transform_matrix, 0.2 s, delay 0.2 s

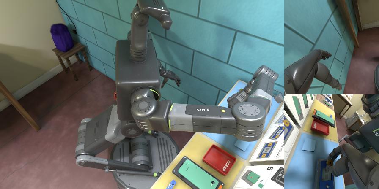R 458 -145 859, 4 0 -100, -95 -32 -4, 16, tips 16 28 124, 24 58 125, 6 60 125, -10 43 56, -22 42 51. L 238 325 610, 0 0 -100, -100 0 0, 96, tips 15 12 123, 21 -106 124, 4 -106 125, -13 -107 122, -28 -104 102. Base. Camera 51 -672 1688, -1 66 -75, 99 -8 -9
right matrix: 0.316 -0.948 0.041 0.458 -0.949 -0.316 0.002 -0.145 0.011 -0.039 -0.999 0.859; gripper: 0.016; thumb: 0.016 0.028 0.124; index: 0.024 0.058 0.125; middle: 0.006 0.060 0.125; ring: -0.010 0.043 0.056; little: -0.022 0.042 0.051
left matrix: 0.001 -1.000 -0.002 0.238 -1.000 -0.001 -0.002 0.325 0.002 0.002 -1.000 0.610; gripper: 0.096; thumb: 0.015 0.012 0.123; index: 0.021 -0.106 0.124; middle: 0.004 -0.106 0.125; ring: -0.013 -0.107 0.122; little: -0.028 -0.104 0.102
base: 0.000 0.000 0.000

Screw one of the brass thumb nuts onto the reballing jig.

right matrix: 0.316 -0.948 0.041 0.459 -0.949 -0.316 0.002 -0.145 0.011 -0.039 -0.999 0.852; gripper: 0.001; thumb: 0.017 0.048 0.118; index: 0.022 0.050 0.122; middle: 0.005 0.049 0.120
left matrix: 0.001 -1.000 -0.001 0.238 -1.000 -0.001 -0.003 0.325 0.003 0.001 -1.000 0.611
